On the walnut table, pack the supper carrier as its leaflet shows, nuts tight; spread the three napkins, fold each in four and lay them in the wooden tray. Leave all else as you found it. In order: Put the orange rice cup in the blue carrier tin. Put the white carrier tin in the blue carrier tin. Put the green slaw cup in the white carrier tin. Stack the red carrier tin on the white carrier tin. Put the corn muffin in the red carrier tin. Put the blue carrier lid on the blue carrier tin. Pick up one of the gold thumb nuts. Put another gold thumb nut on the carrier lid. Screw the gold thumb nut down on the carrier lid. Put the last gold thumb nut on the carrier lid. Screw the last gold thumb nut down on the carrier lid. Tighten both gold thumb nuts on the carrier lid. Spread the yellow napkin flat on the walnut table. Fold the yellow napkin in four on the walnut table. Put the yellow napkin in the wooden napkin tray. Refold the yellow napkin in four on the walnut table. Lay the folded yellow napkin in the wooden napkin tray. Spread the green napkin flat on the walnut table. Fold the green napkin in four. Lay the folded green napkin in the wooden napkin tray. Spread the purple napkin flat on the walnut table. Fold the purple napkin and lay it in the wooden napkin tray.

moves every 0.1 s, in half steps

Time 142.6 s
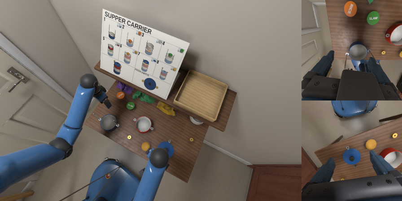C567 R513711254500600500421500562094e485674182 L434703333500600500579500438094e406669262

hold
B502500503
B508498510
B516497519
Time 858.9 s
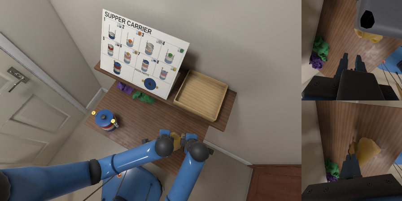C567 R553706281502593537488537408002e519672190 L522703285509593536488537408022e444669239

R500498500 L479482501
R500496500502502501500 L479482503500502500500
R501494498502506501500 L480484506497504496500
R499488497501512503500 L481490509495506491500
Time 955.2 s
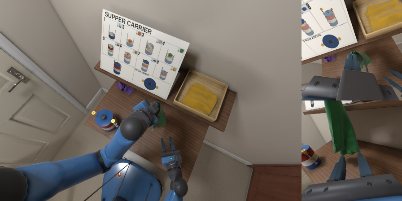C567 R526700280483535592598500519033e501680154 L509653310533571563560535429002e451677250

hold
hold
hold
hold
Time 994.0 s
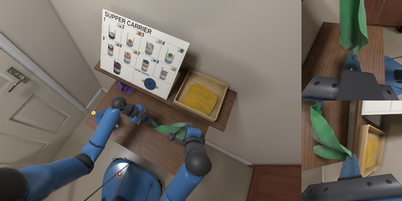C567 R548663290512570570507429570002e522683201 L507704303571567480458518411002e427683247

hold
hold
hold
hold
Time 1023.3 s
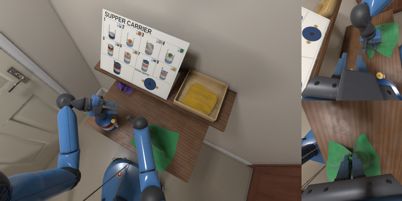C567 R490737295496600504546498589011e508666215 L462679313584554507465564432028e418673233

R508488497505500504500 L500500500
R512482497505500504500
R518472495508500506500
R521466492509500509500
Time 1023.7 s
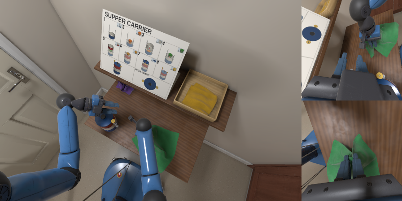C567 R493733295492599508546496589011e510668211 L462679313584554507465564432028e418673234

R524466491511498510500
R523466493511498510500
R523466493511500510500
R525466494511500510500
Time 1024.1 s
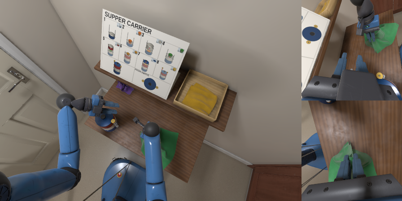C567 R497726293486598516546492589011e513670203 L462679313584554507465564432028e418673234

R526466492511498510500
R528466493513498510500
R529468494513498510500
R531470495514498509500
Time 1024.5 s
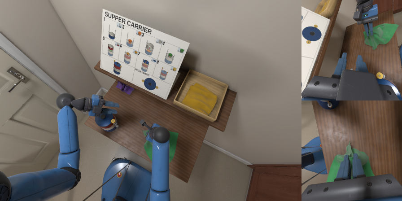C567 R504718291477594526546487588011e515672197 L462679313584554507465564432028e418673234

R533470496514498509500
R532472493514496509500
R532470493514496509500
R532470493512498508500
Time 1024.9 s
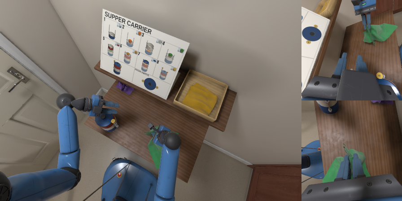C567 R511711290470589535545481587011e516672192 L462679313584554507465564432028e418673234

R532470493511498510500
R531472495513498510500
R527476495512498508500
R520480496509498504500
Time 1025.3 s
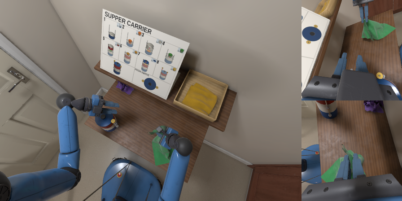C567 R518705289463583542545476586011e517673189 L462679313584554508465564432028e418673234

R512488497
R507492499502500501500
R504496500502500501500
hold
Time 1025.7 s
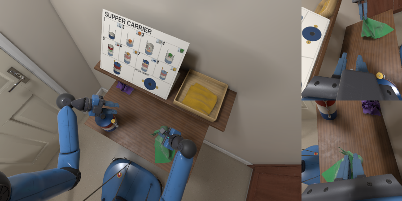C567 R520703289462581544545474586011e517673189 L462679313584554508465564432028e418673234

hold
hold
hold
hold
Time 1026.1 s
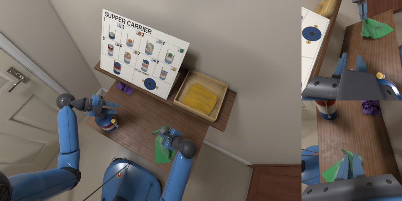C567 R520703289462581544545474586011e517673189 L462679313584554508465564432028e418673234

hold
hold
hold
hold
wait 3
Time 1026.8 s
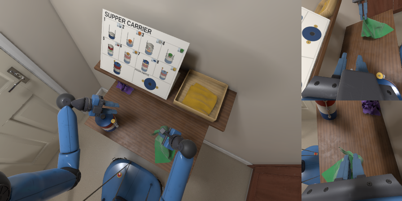C567 R520703289462581544545474586011e517673189 L462679313584554508465564432028e418673234

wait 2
R500498500499500502500 L502500496
R500498500498500504500 L505504494503500499500
R501496498496500505500 L512508488
R503494499495500506500 L517510483504500497500
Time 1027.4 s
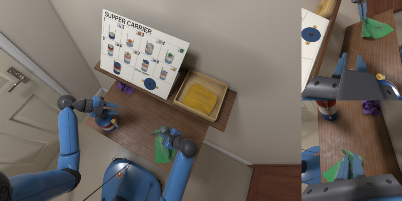C567 R520703288461581543545477586011e517673190 L463680312584553508465565432028e418673231

R504494497492500507500 L522514477506500496500
R504494497491500509500 L526516472509500495500
R504492497490498511500 L528518469509500495500
R505492498490498511500 L528520469509500495500
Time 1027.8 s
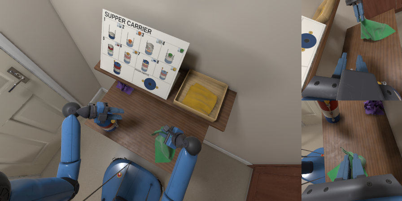C567 R521701288455581538546485587011e519672193 L468683306586550511467570436028e419673222

R504492500489500510500 L530522468509500495500
R504492500489500510500 L530522468509500495500
R504492497490500511500 L530520468509500495500
R504492497490500511500 L529520467506500496500
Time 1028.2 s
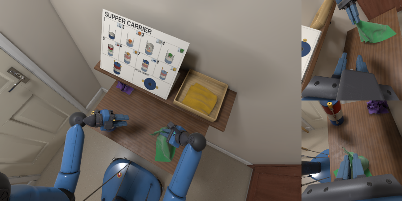C567 R522700288449580532547495588011e522671198 L474688300587547514469574441028e417671212

R503492499490500511500 L527520471503498495500
R504492500489500510500 L523520475499496493500
R505492498489500510500 L519522478494494493500
R505492498490500511500 L517522483487492494500
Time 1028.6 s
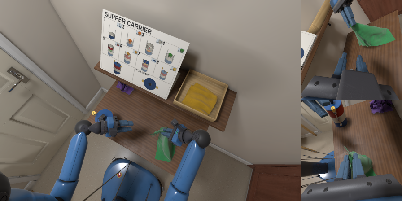C567 R523698287442577525547507588011e524670202 L481693293589543516474576440028e414669205

R503492499490500511500 L514520489481490493500
R503492499490500511500 L511520490477488492500
R504490500490500511500 L510522489476488491500
R505492498491500509500 L509522491476488491500
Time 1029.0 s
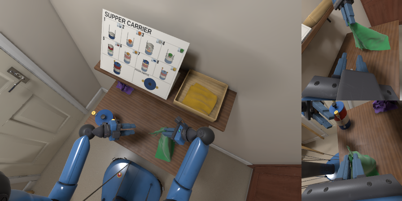C567 R524696287435574519546517587011e527669206 L483698291590540517484566427028e412669204

R503492499492500507500 L508522493476488491500
R503494499493500506500 L508520493476488491500
R501496498496500505500 L509520491474488490500
R500498500498500504500 L509522491474488490500
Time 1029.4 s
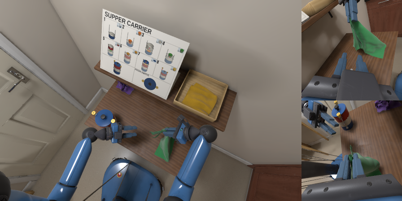C567 R524695287432572516545524586012e528668208 L485702289591537518496551414028e411668203

L509522491475488493500
L509522491475488493500
L509522491474488490500
L509522491474486490500
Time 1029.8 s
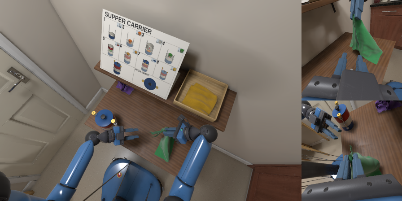C567 R524695287431571516545524586012e528668208 L487708287592534519508533406028e409668202

L508522493475486493500
L508522493475488493500
L509522491476488491500
L508518493477490492500
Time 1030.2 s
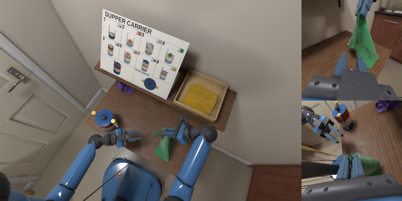C567 R524695287432571516545524586012e528668208 L489713286592532522519513403028e407668203

L505516494481492493500
L504512495485492495500
L504508495491494496500
L501504498495498497500
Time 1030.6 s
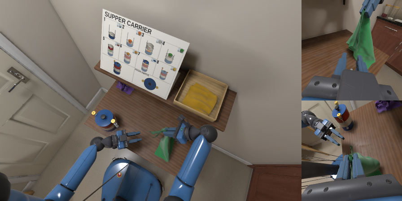C567 R524695287432571516545524586012e528668208 L491715285592531524525501403028e406668203

L500502500
L500500500
hold
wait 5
R500500500499500497500
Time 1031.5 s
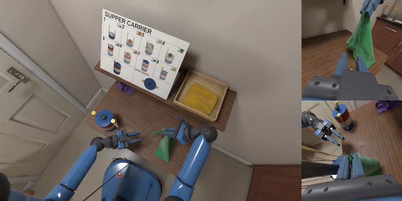C567 R524695287432571516545524586012e528668208 L491716284592531523525500403028e406668203

R498500499500500496500
R497498501501498494500
R497500501501498489500
R497500501500498487500
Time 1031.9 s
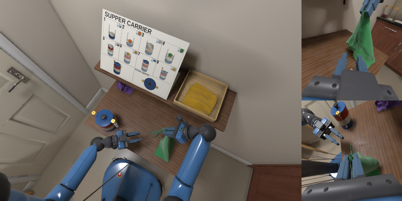C567 R524695287435575515546522586012e528668208 L491716284592531523525500403028e406668203

R496500500500498487500
R495500502501498487500
R496500503501498487500
R497500501500498487500
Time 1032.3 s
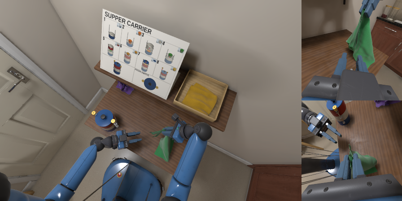C567 R523695288443581515546516587011e526668208 L491716284592531523525500403028e406668203

R496498500500498487500
R496498500501498487500
R495500502501498487500
R496500503500500487500
